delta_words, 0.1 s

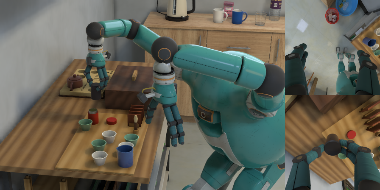R -193 726 1792, -2 100 -1, 78 1 -63, 34, tips 0 -26 144, 12 25 147, -12 24 146. L 59 603 1159, 0 100 0, -52 0 85, 126, tips 0 75 145, 12 -74 147, -12 -74 147. Base. Camera 876, 0 39 92, 100 0 0

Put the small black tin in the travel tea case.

R up 19 tipaway 0 close 15t500536482i500471488m500471488 L right 0 B500500500
